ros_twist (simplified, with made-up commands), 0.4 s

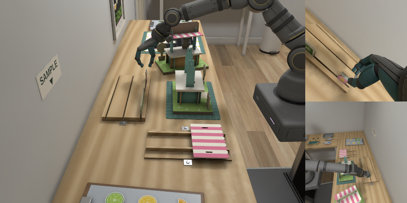R 630 -135 905, 1 9 -100, 100 -7 0, 19, tips 13 23 104, 18 55 105, 4 55 105. Base. Camera 609 879 1385, 0 -84 -55, -100 1 -1

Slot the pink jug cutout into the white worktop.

twist: {linear: {x: -0.001, y: 0.008, z: -0.065}, angular: {x: 0.00, y: 0.00, z: 0.00}}
gripper: {position: 0.017}
thumb: {thumb_x: 0.000, thumb_y: 0.006, thumb_z: 0.000}
index: {index_x: 0.000, index_y: -0.003, index_z: 0.000}
middle: {middle_x: 0.000, middle_y: -0.003, middle_z: 0.000}
cmd_vel: {linear: {x: 0.000, y: 0.000}, angular: {z: 0.000}}
